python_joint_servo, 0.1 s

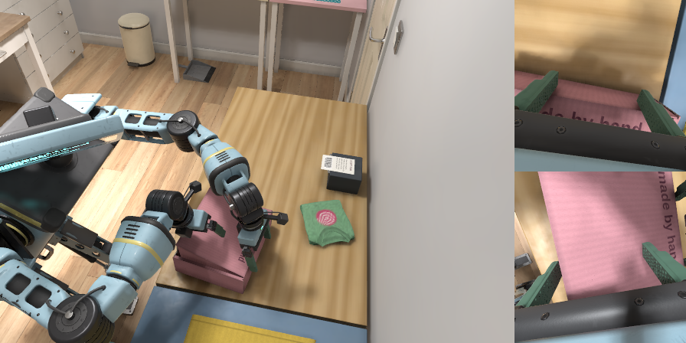R joints 132 25 -85 108 -97 73 0, 520 9 891, 29 35 -89, 96 -12 26, 110. L joints 136 1 -104 51 -81 75 41, 689 7 847, 23 -5 -97, -15 -99 1, 110. Torso joints 268. Base. Camera 769 -618 1813, -11 69 -71, 98 20 4
right.servo_j([2.311, 0.433, -1.487, 1.889, -1.691, 1.272, -0.003])
right.gripper.move(0.110)
left.servo_j([2.382, 0.014, -1.813, 0.891, -1.419, 1.317, 0.723])
left.gripper.move(0.110)
torso.move(0.268)
base.move(0.000, 0.000, 0.000)

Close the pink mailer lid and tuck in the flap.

right.servo_j([2.315, 0.432, -1.483, 1.901, -1.682, 1.279, 0.009])
left.servo_j([2.382, 0.014, -1.814, 0.893, -1.420, 1.317, 0.720])
